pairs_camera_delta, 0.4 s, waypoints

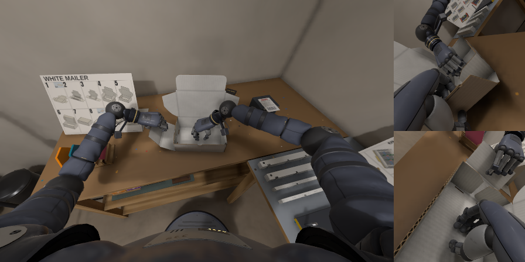R 24 38 692, 0 61 79, -100 -2 2, 21, tips 15 29 124, 22 65 125, 4 66 125, -12 66 122, -27 68 110. L -171 -1 667, 32 42 85, -95 12 30, 10, tips 17 -23 107, 19 -53 108, 6 -43 74, -10 -40 66, -21 -39 60. Base. Head 1 52. Camera 585, 0 -62 -79

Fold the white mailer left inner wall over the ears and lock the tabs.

R: position x=+5 y=+10 z=+10 rotation rx=-0.5 ry=+0.1 rz=-0.2 grip=+16 thumb thumb_x=-1 thumb_y=-15 thumb_z=+1 index index_x=+0 index_y=+1 index_z=+0 middle middle_x=+0 middle_y=+0 middle_z=+1 ring ring_x=+0 ring_y=-1 ring_z=+0 little little_x=+0 little_y=-1 little_z=+0 | L: position x=+1 y=-1 z=+2 rotation rx=-0.1 ry=-0.1 rz=+0.1 grip=-10 thumb thumb_x=+2 thumb_y=-19 thumb_z=-8 index index_x=+3 index_y=+13 index_z=-9 middle middle_x=+0 middle_y=+0 middle_z=-5 ring ring_x=+0 ring_y=+0 ring_z=-5 little little_x=+1 little_y=-1 little_z=-4 | base forward=+0 left=+0 turn_left=+0.0
